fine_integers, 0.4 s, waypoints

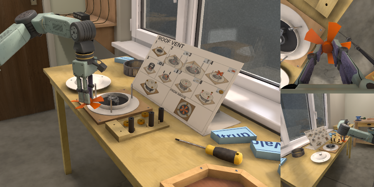R 595 -126 120, 0 0 -100, -82 -58 0, 28. Base. Camera 264 -1075 568, 47 79 -40, 86 -50 1
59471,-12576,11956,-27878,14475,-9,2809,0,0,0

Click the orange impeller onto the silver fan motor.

65698,-8335,13573,-30152,8863,6,1479,-7,2,0
